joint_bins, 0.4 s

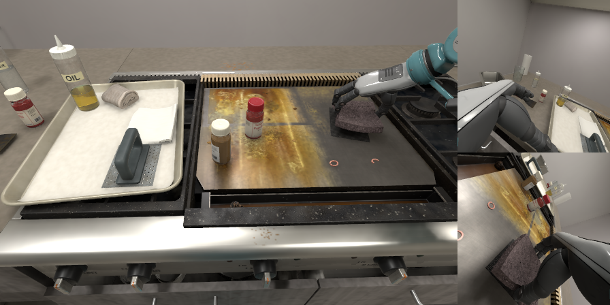R joints 74 73 -48 85 -79 64 118, 590 -446 49, 32 -15 -93, 50 86 3, 77, tips 15 0 124, 21 93 125, 4 92 125. L joints -2 60 67 131 91 -78 73, 424 390 234, 46 -72 -52, -85 -53 -2, 96, tips 15 12 123, 21 -106 124, 4 -106 125. Torso joints 182. Camera 203 -21 377, 69 -18 -70, -25 -97 0

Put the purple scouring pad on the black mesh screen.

116 125 126 121 131 114 116 195 128 128 128 128 128 128 128 128 128 128 128 128 128 128 128 128 255 128 128 128 128 128 128 128 128 128 128
